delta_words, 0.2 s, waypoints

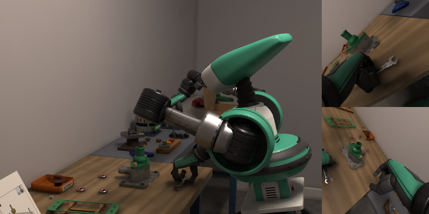R 47 391 1816, 0 100 -2, -98 0 -22, 14, tips 15 26 124, 16 67 125, 7 43 74, -10 40 66, -21 39 60. L 86 577 1625, -11 99 5, 92 12 -37, 2, tips 18 -33 106, 18 -57 108, 6 -44 68, -10 -40 60, -21 -39 54. Base. Camera 575, 0 17 99, 100 -1 0

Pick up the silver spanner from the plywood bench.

R right 0t500499500i500500500r500500500l500500500 L down 1 tipaway 0 close 2t501498499i501506497m500500497r500500499l500499498 B500500500
